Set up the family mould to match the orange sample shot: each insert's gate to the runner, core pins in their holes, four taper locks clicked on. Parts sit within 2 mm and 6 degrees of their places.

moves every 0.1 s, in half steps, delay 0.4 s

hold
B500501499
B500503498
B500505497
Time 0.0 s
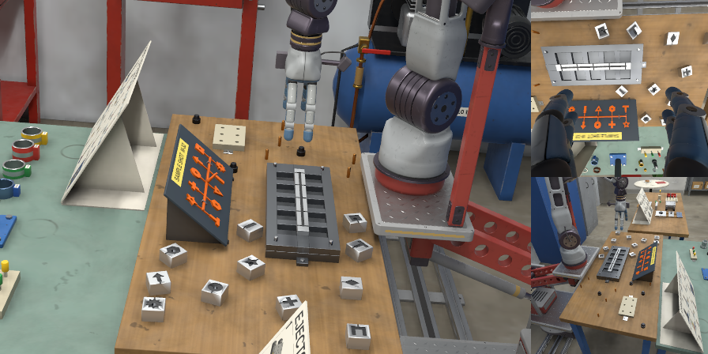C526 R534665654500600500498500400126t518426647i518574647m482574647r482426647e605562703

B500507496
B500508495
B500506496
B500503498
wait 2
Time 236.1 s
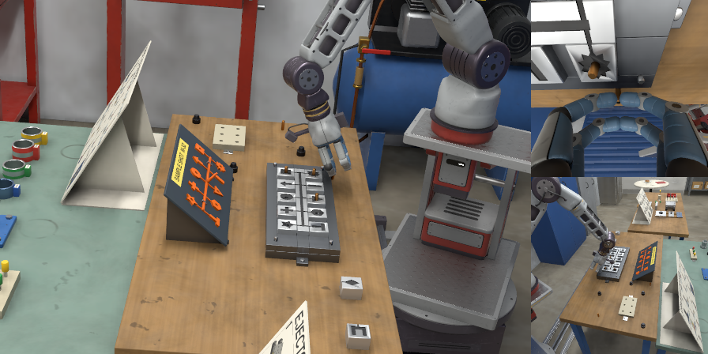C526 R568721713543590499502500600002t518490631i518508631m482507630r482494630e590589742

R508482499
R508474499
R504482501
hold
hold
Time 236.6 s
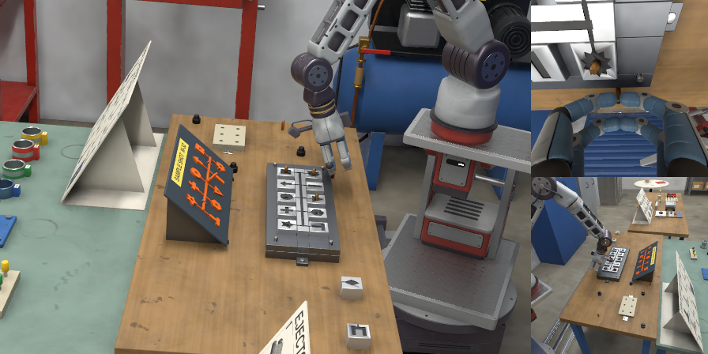C526 R568720713537593499502500600002t518490631i518508631m482507630r482494630e594586743

hold
R498492498
R497486496
R487476484
R472470466
R449476440
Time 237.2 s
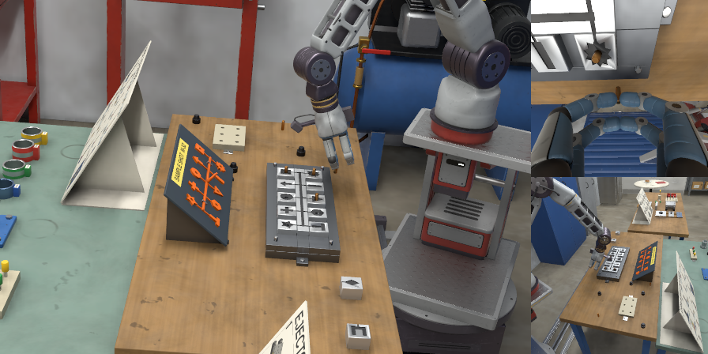C526 R569716713537593499502500600002t518490631i518508631m482507630r482494630e596584744

R427488417502500498500
R411500400501498496500
R409506396501498496500
R421516408501500496500
R439520427501500496500
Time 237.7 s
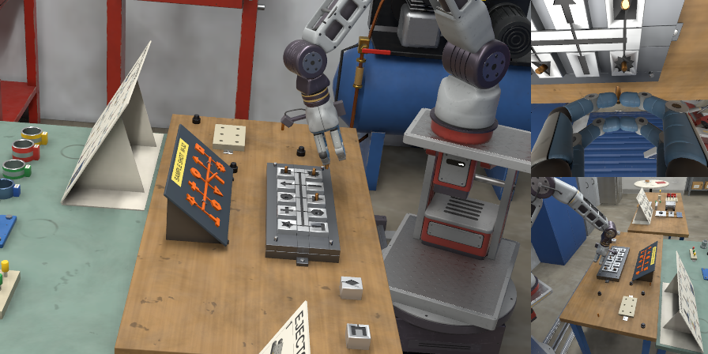C526 R560710703537593499502500600002t518490631i518508631m482507630r482494630e596585742

R460518456
R480512479
R493504493
hold
hold
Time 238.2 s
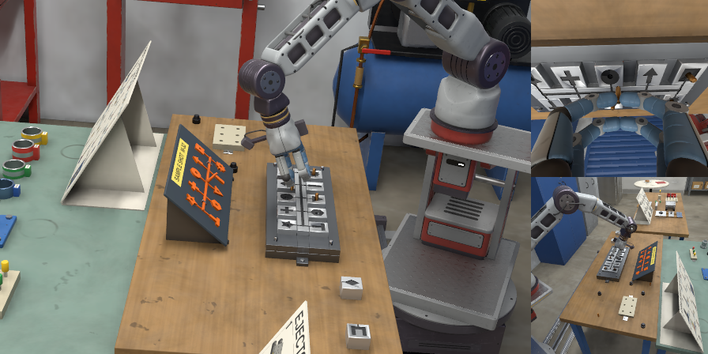C526 R540713680541591502501497600002t518490631i518508631m482507630r482494630e582606727

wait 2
R498502500498500498500
R496504501497502496500
R496506501497502496500
hold
R500502500
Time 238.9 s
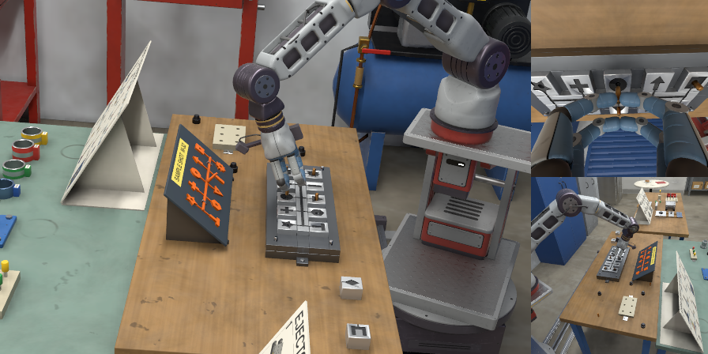C526 R539714679541591501501498600002t518490631i518508631m482507630r482494630e580610725

R502502500
R502502500
R502502502
R502504502
hold
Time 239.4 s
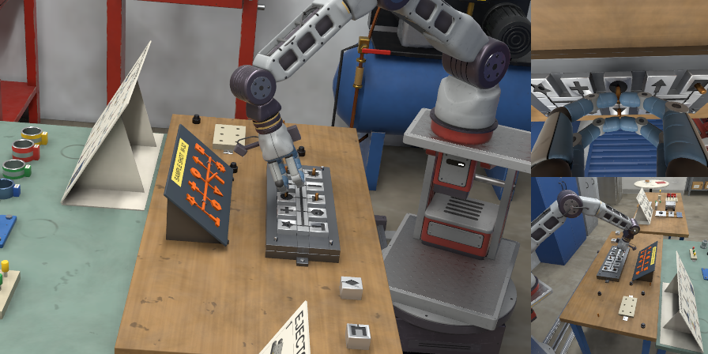C526 R538716679543590499502500600002t518490631i518508631m482507630r482494630e579611726

R500504500
R498506500
R498510500
R500510500
R500508500
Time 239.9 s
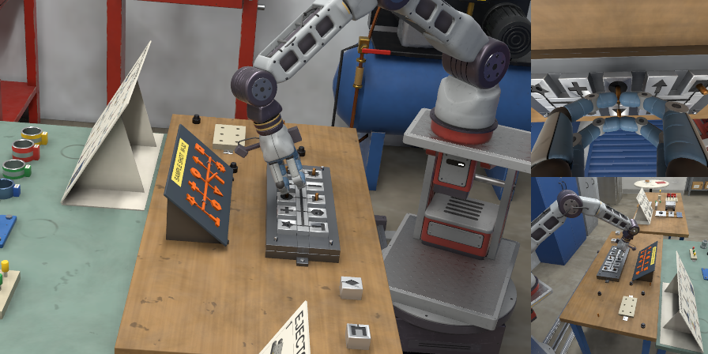C526 R539716679543590499502500600002t518490631i518508631m482507630r482494630e579611726

R500506500
R500506500
hold
hold
hold
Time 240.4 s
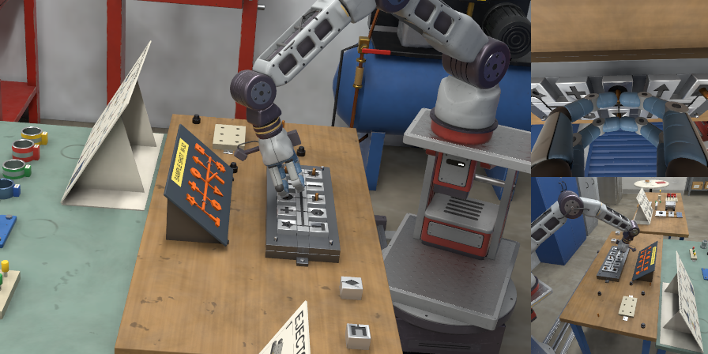C526 R538718679543590499502500600002t518490631i518508631m482507630r482494630e578612725

R500498500t500502499i500497498m500498499r500502499
Rt500499500i500499500m500499500r500501500
Ri500501500m500501500r500499500
Rt500499500
Rt500498500i500503500m500503500r500496500
R500498500t500495500i500506500m500507500r500492500
R500492500t500492500i500509500m500510500r500489500
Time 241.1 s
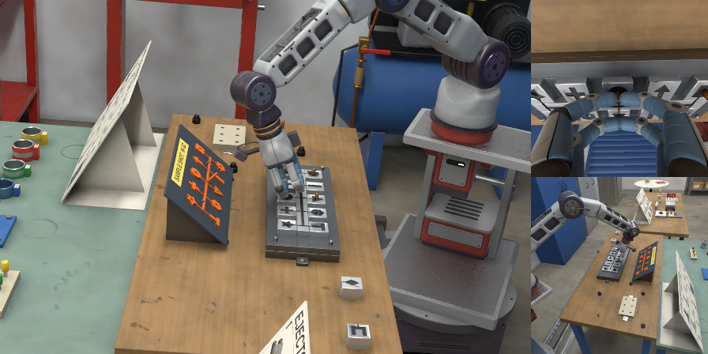C526 R538719679543590499502500600002t518490631i518508631m482507630r482494630e578612725

R500484500t500492500i500510500m500510500r500490500
R500468500t500495500i500507500m500507501
R500458500
R500464500
R500482500
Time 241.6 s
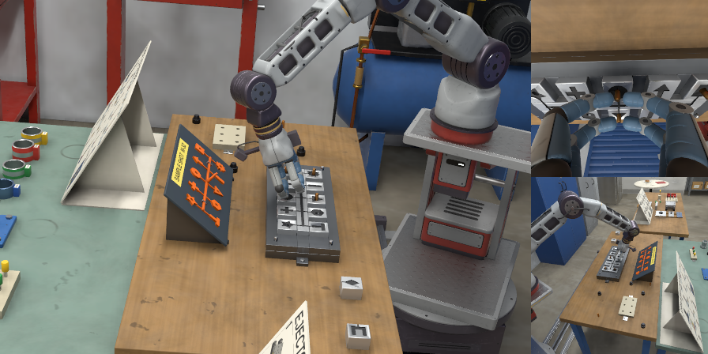C526 R538718679543590499502500600013t518484631i518514631m482514630r482486630e578612725

R500492500
hold
hold
R500502500
hold
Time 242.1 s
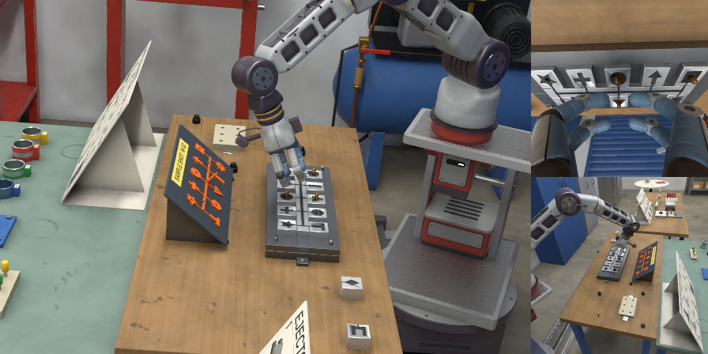C526 R538710679543590499502500600025t518479631i518521631m482520631r482480630e580608727

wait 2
Rt500498502i500502502m500502502r500497503
Rt500487511i500513511m500513511r500486512
Rt500471516i500532517m500533517r500467517
Rt500457512i500541513m500541513r500459513
Rt500464505i500535505m500535505r500465505
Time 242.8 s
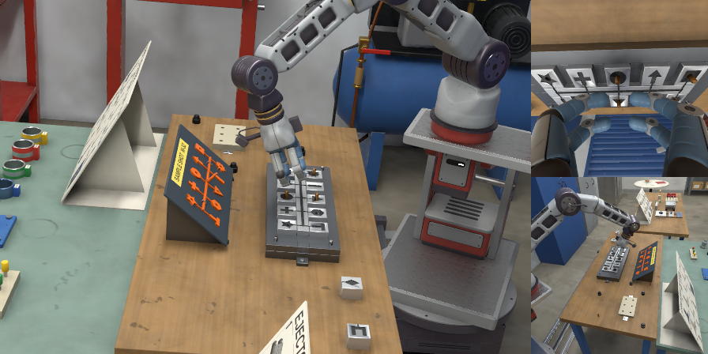C526 R538710679543590499502500600025t518479631i518521631m482520631r482480630e580608727

Rt500477499i500523499m500523499r500477499
Ri500512498m500512498
Rr500495499
Rt500499500
R500498500t500508500i500497500m500498500r500503500
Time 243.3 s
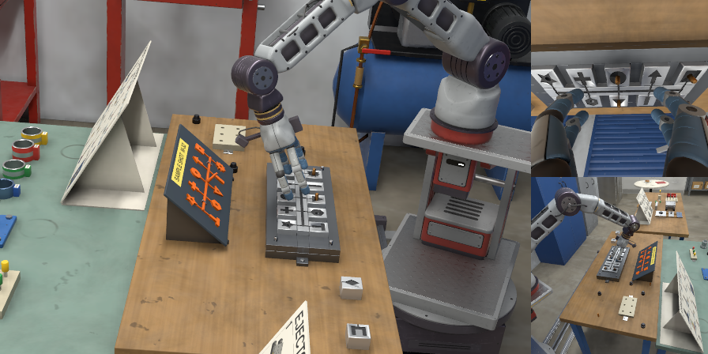C526 R538710679543590499502500600110t519436648i518562648m482562648r482438648e580608727

R500496500t500512500i500493500m500494500r500507500
R499492508t500512500i500490500m500491500r500509500
R500488522500496500500t500508500i500490500m500490500r500510500
R500486547500490500500t500506500i500490500m500490500r500510500
R502492579500484500500t500504500i500490500m500489500r500510500
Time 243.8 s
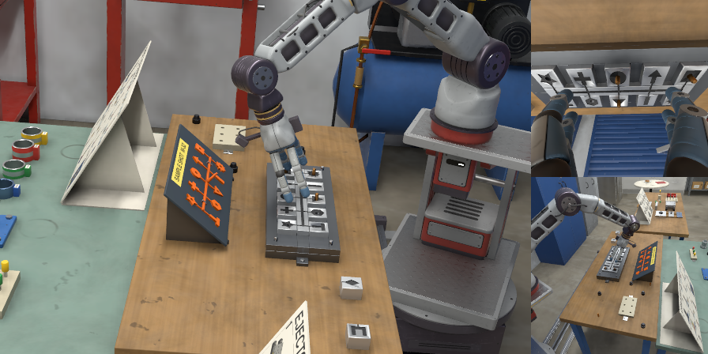C526 R538710679543590499502500600126t519428647i518573647m482573647r482427647e580608727

R502494607500480502500t500504500i500489500m500489500r500510500
R504498625500476502500t500505500i500489500m500489500r500510500
R503500633500472502500t500506500i500489500m500489500r500511500
R503502635500472502500t500507500i500489500m500489500r500511500
R504500637501472504500t500508500i500488500m500489500r500511500
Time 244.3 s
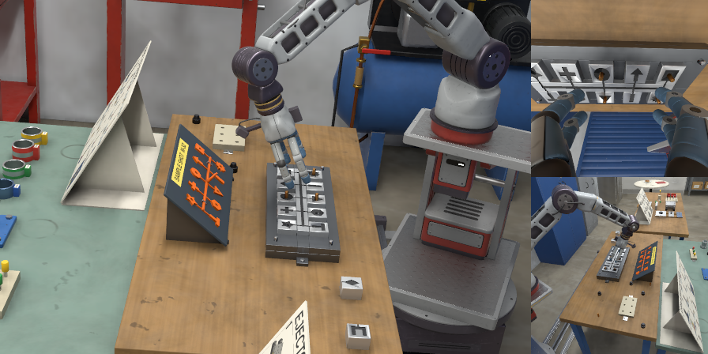C526 R538708689542591502495500600097t519444647i518557647m482557647r482443647e581603732

R502500638501472504500t500508500i500488500m500489500r500511500
R502502638501472504500t500508500i500488500m500489500r500511500
R504508637499472504500t500508500i500489500m500488500r500511500
R504514637499472506500t500509500i500495500m500494500r500506500
R502520638499472506500t500510500i500496500m500494500r500506500
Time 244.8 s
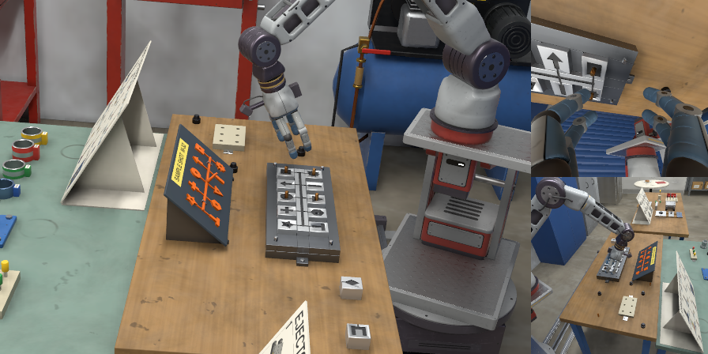C526 R539707724539591511472500596070t519453647i518540647m482541647r482459647e584592747

R502522638499472506500t500510500
R501524636497472507500t500502499i500495499m500494499r500506499
R501526624497476507500t500501500i500499500m500499500r500501500
R502522603497480507500t500503500
R501516575499484506500t500504500i500496499m500497499r500504499
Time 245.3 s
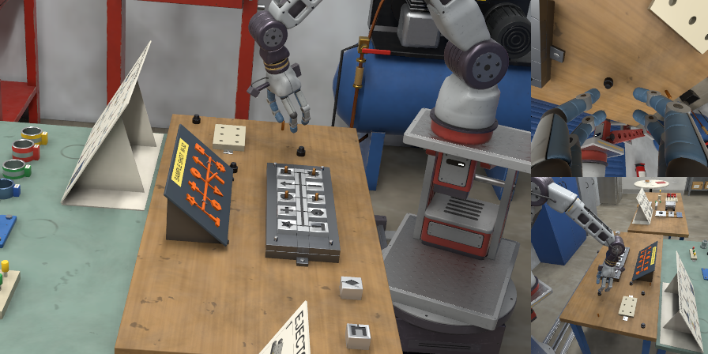C526 R540710761531593518448501586044t519467647i518527647m482527647r482472647e587585764

R500510545499490504500t500501500i500501500m500501500r500499500
R497506519t500501500i500501500m500501500r500499500
R499502506t500501500
hold
Rm500501500
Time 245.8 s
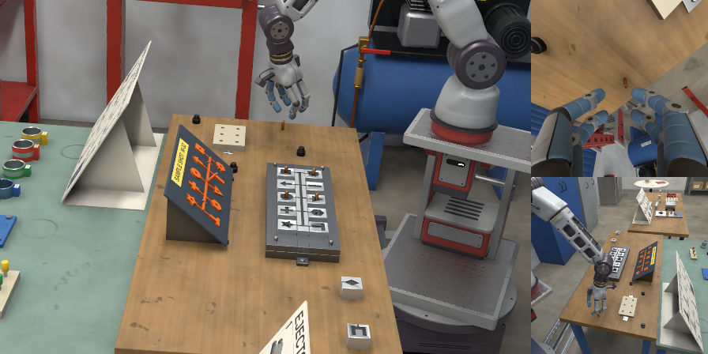C526 R540716791522595520432500573034t519474647i518524646m482524647r482476647e588584778

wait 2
R500512500t500503500i500498500m500497500r500503500
R502524500t500505500i500496500m500495500r500505500
R502530500t500505500i500496500m500495500r500505500
R502528500t500505500i500496500m500495500r500505500
R500522500t500505500i500496500m500495500r500505500
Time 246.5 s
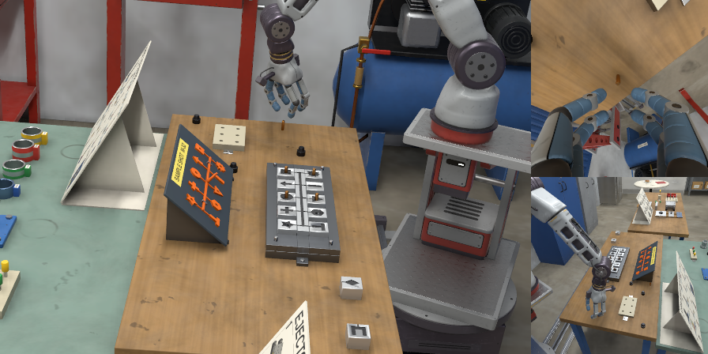C526 R540717793521596520431500572034t519475647i518525646m482525647r482475647e587584779

R500514500t500505500i500496500m500495500r500505500
Rt500505500i500496500m500495500r500505500
Rt500505500i500496500m500495500r500505500
Rt500505500i500496500m500495500r500505500
Rt500505500i500496500m500495500r500505500
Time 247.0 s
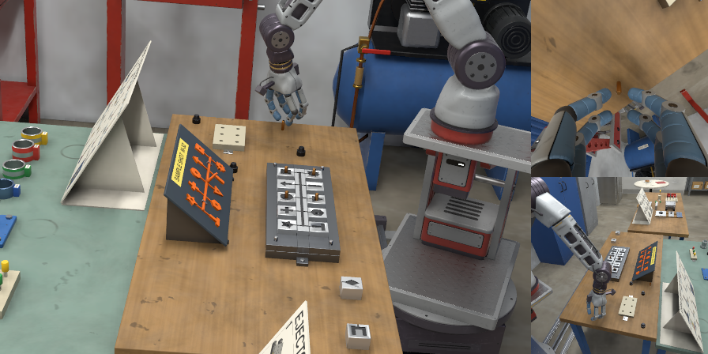C526 R540723793521596520431500572021t519482647i518519646m482518647r482482647e583587779

Rt500505500i500496500m500495500r500506500
Rt500505500i500495500m500495500r500506500
Rt500499500i500501500m500495500r500505500
Rt500503498i500495498m500496498r500504498
Rt500505497i500492496m500494496r500506496
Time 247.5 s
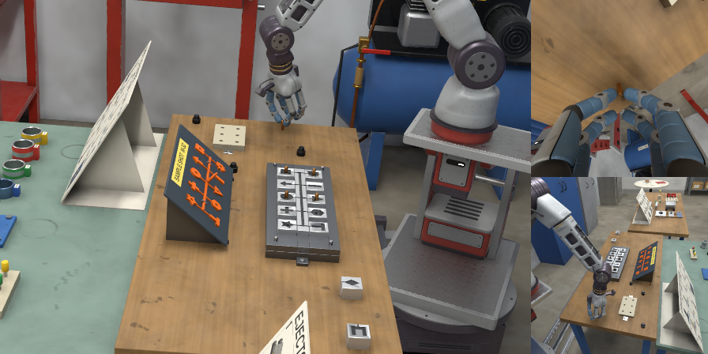C526 R540724793521596520431500572007t519490647i518514646m482511647r482489647e583587779

Ri500493497
Rt500506498i500493497r500506497
R499494496i500493498m500494498
R502484486
R503462461t500505498
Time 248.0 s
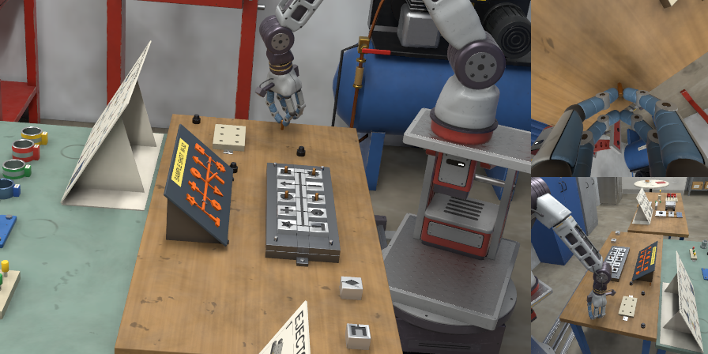C526 R540724793521596520431500572004t519492646i518512646m482507646r482494646e583587779

R507442436
R510432407
R513430386
R513428374502500500500
R514432372
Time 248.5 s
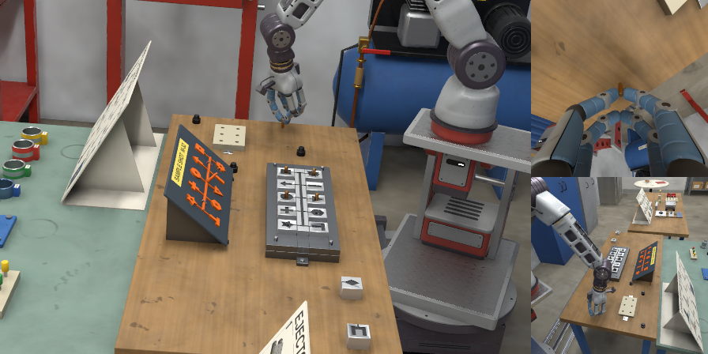C526 R541720790521596520431500572003t519493646i518512646m482506646r482494646e586585777

R516448369500498500500
R514466370
R514484370500500502500
R514496370
R514500370502500502500
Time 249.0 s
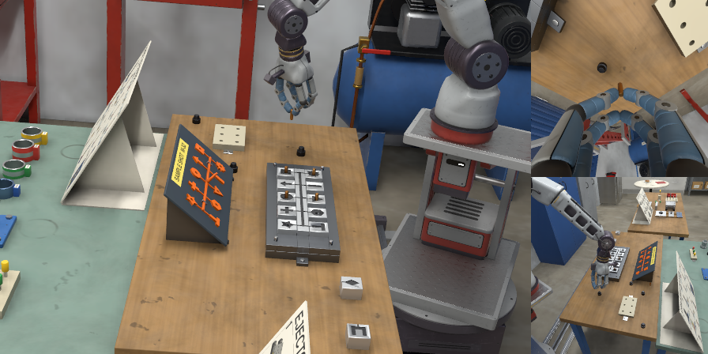C526 R544702760520595522431498572003t519493646i518512646m482506646r482494646e599577764

R514502372502500502500
R514506372500498502500
R514512372501498504500
R514524370503500504500
R514536372503500504500
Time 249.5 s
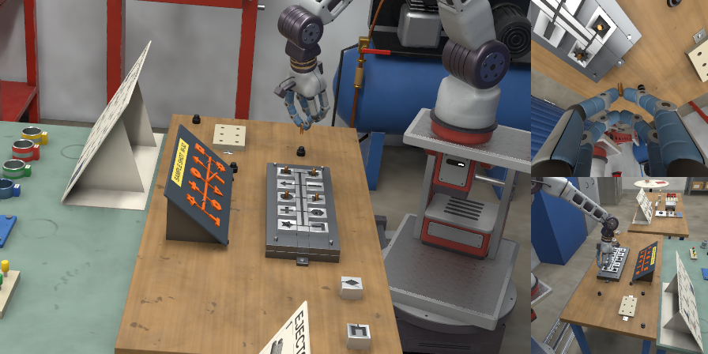C526 R548697725518595524430496571003t519493646i518512646m482506646r482494646e601579748

R513544374503498504500
R514544380503498504500
R512542396503498504500
R509534421501500504500
R506524450
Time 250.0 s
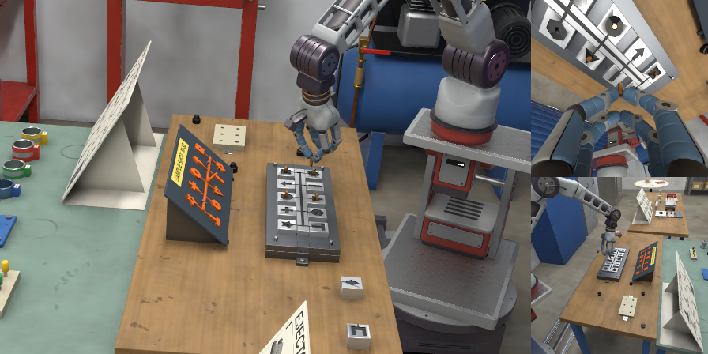C526 R551702691515595527429492570003t519493646i518512646m482506646r482494646e600590728

R502512475
R501504492
hold
hold
hold
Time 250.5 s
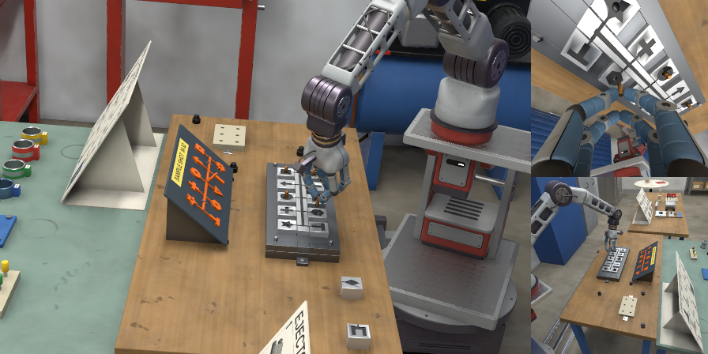C526 R554712667512595529429488569003t519493646i518512646m482506646r482494646e599604712

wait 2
R498498500498500498500
R498498500495502495500
R498500500493502493500
R498500500493502493500
hold
